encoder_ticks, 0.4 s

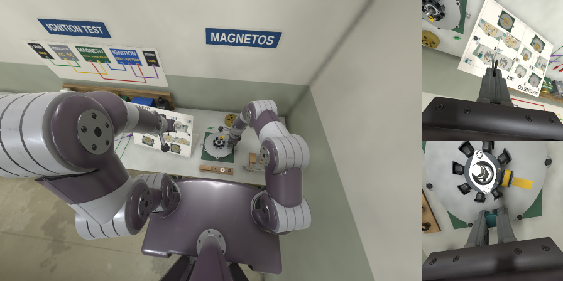R joints -14 50 38 69 19 22 86, 466 -63 863, 0 12 -99, 100 0 0, 19. L joints 11 -19 29 137 3 3 -2, 355 247 1151, 49 9 -87, -21 98 -1, 3. Torso joints 829. Base. Camera 8 8 1688, 49 6 -87, 11 -99 0
1894,2622,2483,2833,2265,2294,3026,19,2176,1835,2377,3604,2086,2083,2021,3,829,0,0,2048

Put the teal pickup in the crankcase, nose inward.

1895,2616,2483,2837,2263,2297,3026,30,2176,1835,2377,3604,2086,2083,2021,0,829,0,0,2048
